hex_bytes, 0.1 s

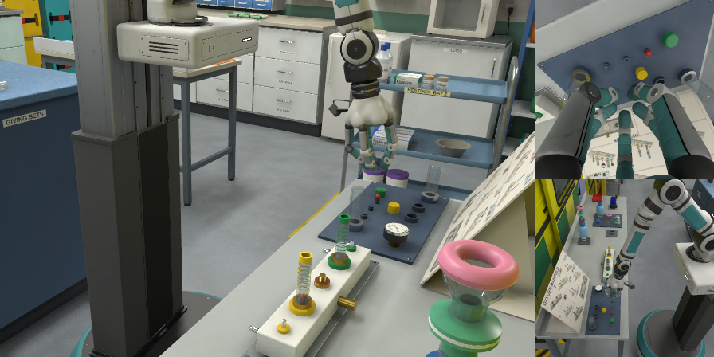R 255 389 1078, 24 97 -8, 95 -25 -20, 23, tips 0 -19 147, 18 -6 147, 11 16 146, -11 16 147, -19 -6 147. Base. Camera 515, 2 38 93, 100 -4 0

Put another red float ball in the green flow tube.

83480481882F8087F5DB7800800800800800800800800800800800800800800800800800800
